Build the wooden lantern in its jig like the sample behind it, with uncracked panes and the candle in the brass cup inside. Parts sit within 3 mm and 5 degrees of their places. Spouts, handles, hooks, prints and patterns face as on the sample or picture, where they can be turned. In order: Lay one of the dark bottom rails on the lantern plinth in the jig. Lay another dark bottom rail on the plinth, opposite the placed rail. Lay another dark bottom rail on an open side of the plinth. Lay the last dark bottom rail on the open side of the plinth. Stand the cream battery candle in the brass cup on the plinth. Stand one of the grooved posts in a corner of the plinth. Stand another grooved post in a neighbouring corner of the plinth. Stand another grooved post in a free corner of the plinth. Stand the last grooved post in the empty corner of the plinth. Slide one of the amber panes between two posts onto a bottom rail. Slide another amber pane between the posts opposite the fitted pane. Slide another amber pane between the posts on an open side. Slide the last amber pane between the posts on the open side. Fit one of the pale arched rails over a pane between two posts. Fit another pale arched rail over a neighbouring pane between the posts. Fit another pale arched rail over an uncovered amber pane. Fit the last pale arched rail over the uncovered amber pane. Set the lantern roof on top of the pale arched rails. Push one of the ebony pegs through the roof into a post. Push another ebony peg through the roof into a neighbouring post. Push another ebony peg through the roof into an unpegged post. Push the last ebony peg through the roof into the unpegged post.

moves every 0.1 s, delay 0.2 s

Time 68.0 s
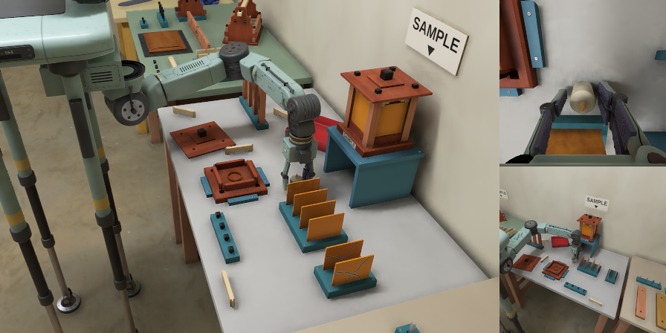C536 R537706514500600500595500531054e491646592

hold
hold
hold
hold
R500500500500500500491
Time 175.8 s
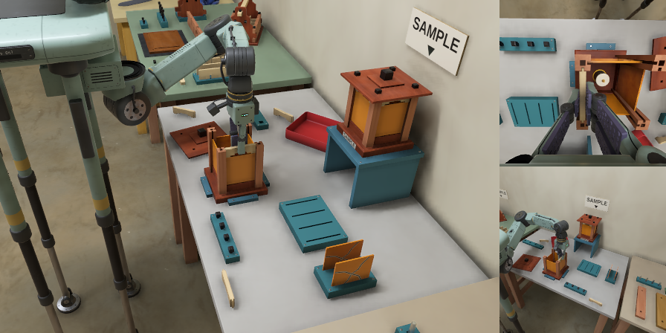C536 R496673510500600500469500595009e481627598

hold
R500501500500500500512
hold
hold
hold
hold
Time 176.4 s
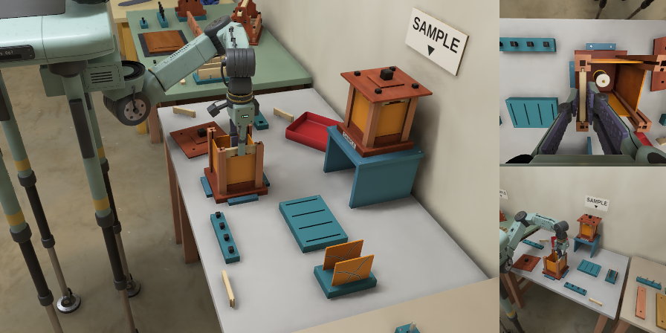C536 R496673510500600500469500595021e481628598

hold
R500493500
R500485499500500500504
R499479493500503500500
R499478485500508500500
R499486470500515500500e511493471
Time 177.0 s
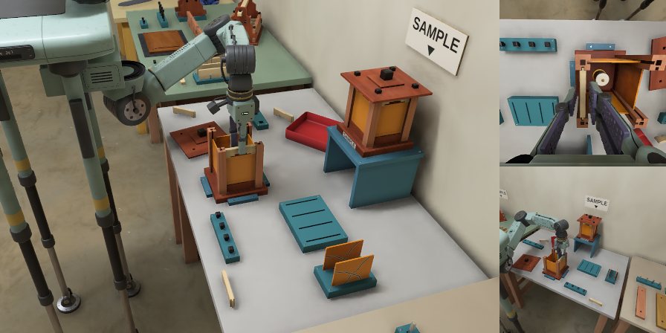C536 R496669510500600500470500595025e481625596

R497497457500522500500e518498459
R496507445500528500500e522504449
R496513441500531500500
R496520439500532500500
R496527437499533500500
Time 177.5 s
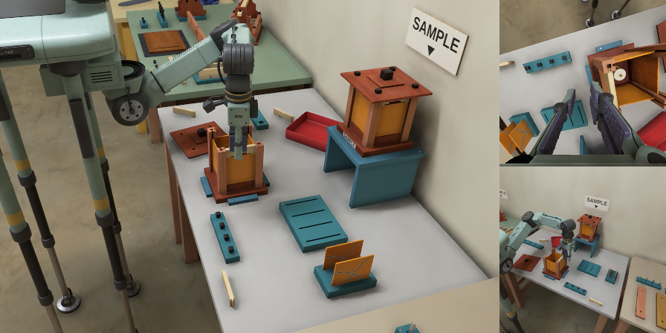C536 R495666489500600501507499600025e490626573

R497532438499532500500e511520442
R497533439499532499500e506520443
R496533439499532499500e502523442
R496534438499532500500e497524442
R496534438499532500500e491522443
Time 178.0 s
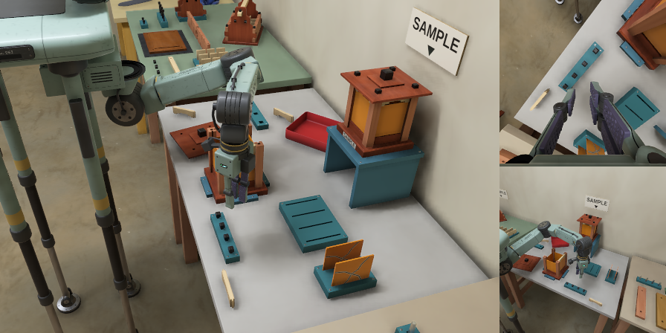C536 R493681455500600501563499578025e496637540

R496532442499530499500e487521447
R497529451498526499500e487520455
R498525462498520499500e488515465
R500517479499511499500
R500511490499505500500
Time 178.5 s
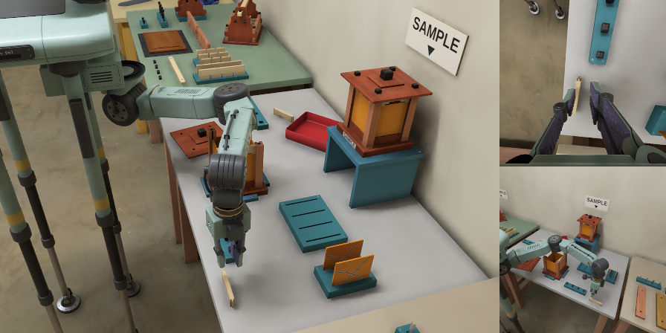C536 R492698426499600501594500535025e490648513

hold
hold
hold
R501507500
R501514500
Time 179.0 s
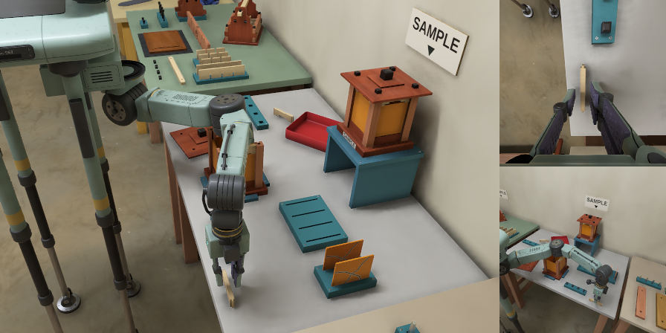C536 R491701421500600500596500528025e489649511

R500516500
R500514500
R500508500
hold
hold
